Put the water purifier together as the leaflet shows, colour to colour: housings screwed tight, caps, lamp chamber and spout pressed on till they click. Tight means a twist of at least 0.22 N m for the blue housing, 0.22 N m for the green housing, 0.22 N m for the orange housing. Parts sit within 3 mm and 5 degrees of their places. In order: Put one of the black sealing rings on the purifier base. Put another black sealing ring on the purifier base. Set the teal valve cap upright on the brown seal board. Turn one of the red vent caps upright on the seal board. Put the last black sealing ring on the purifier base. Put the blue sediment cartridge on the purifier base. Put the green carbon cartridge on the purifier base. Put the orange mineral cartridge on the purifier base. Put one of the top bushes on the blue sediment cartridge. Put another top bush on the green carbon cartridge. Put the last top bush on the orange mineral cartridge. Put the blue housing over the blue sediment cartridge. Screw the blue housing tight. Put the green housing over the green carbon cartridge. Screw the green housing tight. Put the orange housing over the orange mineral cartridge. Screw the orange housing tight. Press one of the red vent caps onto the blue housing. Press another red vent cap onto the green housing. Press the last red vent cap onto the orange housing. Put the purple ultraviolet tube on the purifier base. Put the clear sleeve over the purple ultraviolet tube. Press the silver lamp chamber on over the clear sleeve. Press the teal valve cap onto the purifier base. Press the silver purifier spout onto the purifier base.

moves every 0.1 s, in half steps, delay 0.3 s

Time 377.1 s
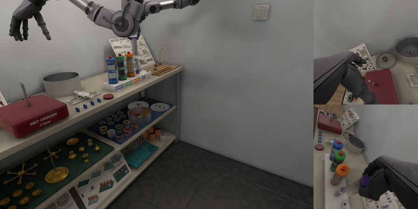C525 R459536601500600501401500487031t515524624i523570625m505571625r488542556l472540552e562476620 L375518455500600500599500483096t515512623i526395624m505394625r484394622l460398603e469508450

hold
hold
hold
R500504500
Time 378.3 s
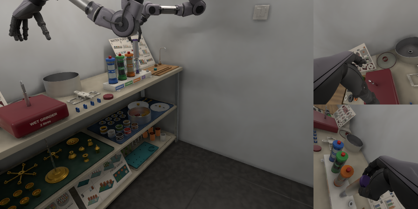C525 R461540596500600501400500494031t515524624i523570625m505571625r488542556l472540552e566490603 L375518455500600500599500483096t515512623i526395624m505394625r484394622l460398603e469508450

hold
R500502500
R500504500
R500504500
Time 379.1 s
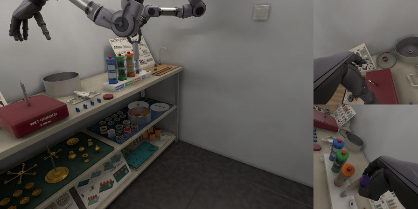C525 R460542596500600501400500494031t515524624i523570625m505571625r488542556l472540552e566492600 L375518455500600500599500483096t515512623i526395624m505394625r484394622l460398603e469508450

hold
hold
hold
R500516500
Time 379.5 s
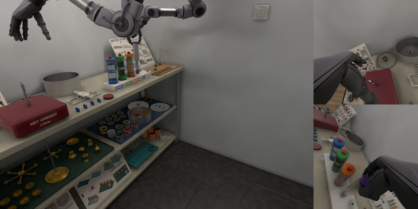C525 R460544596500600501400500494031t515524624i523570625m505571625r488542556l472540552e566493598 L375518455500600500599500483096t515512623i526395624m505394625r484394622l460398603e469508450

R500532498
R500552496
R500562498
R500570498
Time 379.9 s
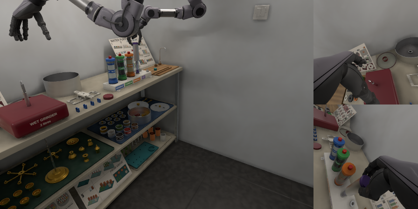C525 R461546596500600501400500494031t515524624i523570625m505571625r488542556l472540552e566494597 L375518455500600500599500483096t515512623i526395624m505394625r484394622l460398603e469508450

R500568500
R500558500
R502544500
R500522500
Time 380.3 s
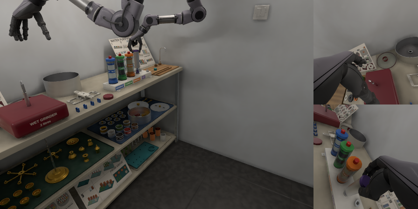C525 R461559596500600501400500494031t515524624i523570625m505571625r488542556l472540552e564500587 L375518455500600500599500483096t515512623i526395624m505394625r484394622l460398603e469508451

R500508500
hold
hold
R500502500t502529490i499486497m500484494r500501499l500501499
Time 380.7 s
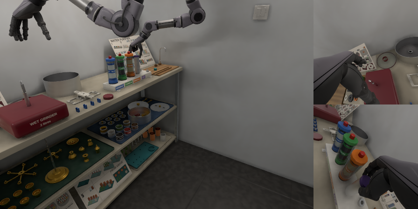C525 R461567596500600501400500494031t515524624i523570625m505571625r488542556l472540552e562503582 L375518455500600500599500483096t515512623i526395624m505394625r484394622l460398603e469508451

R500506500t502530490
R500510500m500483493
R500512500i499486496
R500510500
R502512500
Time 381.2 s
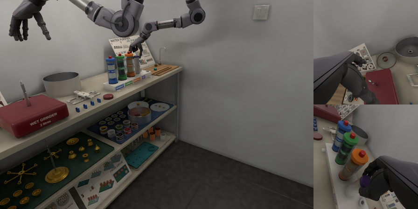C525 R461568596500600501400500494031t514524624i523570625m505571625r488543556l472540551e562503581 L375518455500600500599500483096t515512623i526395624m505394625r484394622l460398603e469508450

R502514500
R502514500t504531489m500485495
R502514500
hold
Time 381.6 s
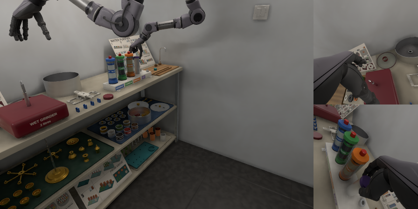C525 R460569596500600501400500494031t514523624i522569625m505570624r488543555l472540551e562503580 L375518455500600500599500483096t515512623i526395624m505394625r484394622l460398603e469508450

hold
R500500498500500500500
hold
R498502500
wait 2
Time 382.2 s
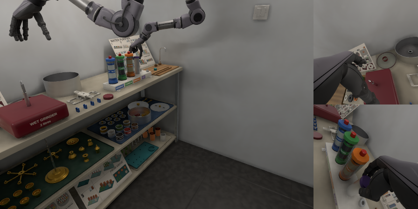C525 R460569596500600501400500494031t514523624i522569625m505570625r488543555l472540551e562503580 L375518455500600500599500483096t515512623i526395624m505394625r484394622l460398603e469508450

R500500500
hold
hold
R498500500
R500500500
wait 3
Rt503525493i499489497m500488496
Rt501510498i500496499m500495499
Rt500499500i500501500m500501500
hold
Ri500501500m500501500
Rt500500499i500501500m500501500
Rt500498500i500503500m500502500
Rt500494500i501507500m500507500r500499503l500499502
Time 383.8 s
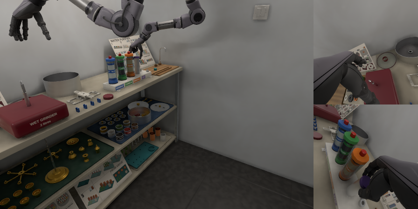C525 R460569596500600501400500494036t514521624i523571625m505572625r488543555l472540551e562503581 L375518455500600500599500483096t515512623i526395624m505394625r484394622l460398603e469508450

Rt501491500i501509500m500509500r500498506l500499504
Rt501494500m500506500r500497507l500499504
Ri500503500m500502500r500498506l500499505
Rr500499504l500499504
R500498500t500501500r500500503l500499504
R500486500l500499502
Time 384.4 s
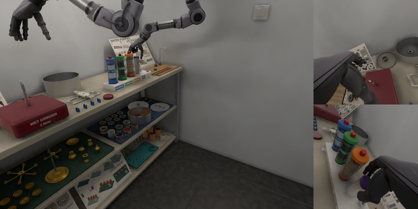C525 R460569596500600501400500494052t514513624i523579625m505581625r489541561l472539554e562503581 L375518455500600500599500483096t515512623i526395624m505394625r484394622l460398603e469508450

R502472502
R511448517500498498500
R520434531t500501500i500499500m500499500
R535454554498496500500t500505500i500495500m500495500
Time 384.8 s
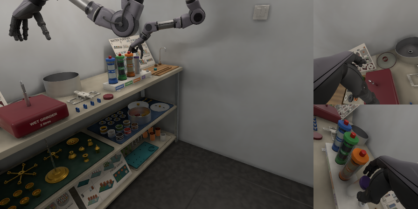C525 R460568596500600501400500494052t515513624i524580625m505581625r489540565l473538559e562503581 L375518455500600500599500483096t515512623i526395624m505394625r484394622l460398603e469508450

R546490571498494500500
R551526579498494500500t500505500i500496500m500495500
R551546579500496500500t501506500i500497500
R550558575500496500500t500499500i500500501m500499500
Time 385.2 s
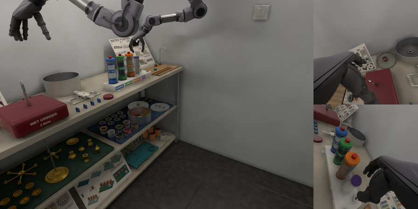C525 R465557602500600501400500493049t515515624i523579625m505579625r489540566l473538559e568492598 L375518455500600500599500483096t515512623i526395624m505394625r484394622l460398603e469508450

R548562573500496500500t500501500i500499500m500499500
R546564571500496500500t500499500
R546564569500494500500
R546566569500494500500
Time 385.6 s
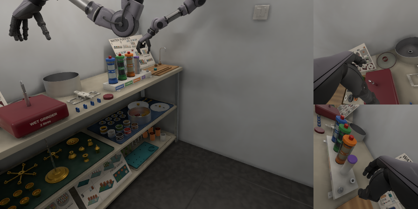C525 R475565618501600500401501489039t515521624i523574625m505574625r489540566l473538559e569476615 L375518455500600500599500483096t515512623i526395624m505394625r484394622l460398603e469508450

R544564569i500501500m500501500
R542560565500496500500
R537554556
R526546540500496500500
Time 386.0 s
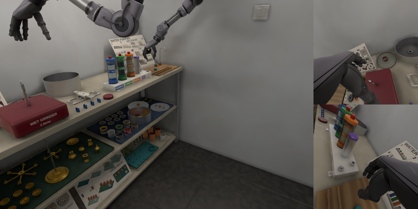C525 R485579633500600500401500485039t515520624i523574625m505574625r489540566l473538559e565475619 L375518455500600500599500483096t515512623i526395624m505394625r484394622l460398603e469508450

R517538523
R509524511
hold
hold
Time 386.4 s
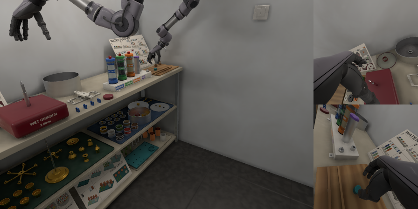C525 R492590645500600500401500483040t515520624i523575625m505575625r489540566l473538559e557480620 L375518455500600500599500483096t515512623i526395624m505394625r484394622l460398603e469508451

hold
R498516500502498500500
R498532500
R496538498500498500500
